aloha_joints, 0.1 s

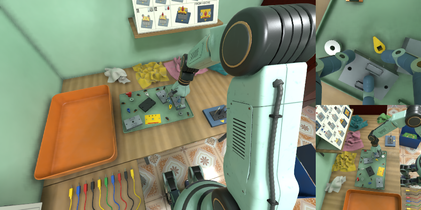R joints 3 26 102 13 50 -18, 440 19 39, -13 17 -98, 99 11 -11, 44, tips 0 -30 147, 26 15 146, -25 15 146. Torso joints 196. Base. Camera 47 197 633, 56 -10 -83, -18 -98 0
[0.049, 0.454, 1.781, 0.231, 0.873, -0.314, 0.31, 0.000, -0.030, 0.147, 0.026, 0.015, 0.146, -0.025, 0.015, 0.146, 0.196, 0.000, 0.000, 0.000]

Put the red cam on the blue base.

[0.050, 0.435, 1.776, 0.228, 0.903, -0.309, 0.31, 0.000, -0.030, 0.147, 0.026, 0.015, 0.147, -0.028, 0.014, 0.147, 0.196, 0.000, 0.000, 0.000]
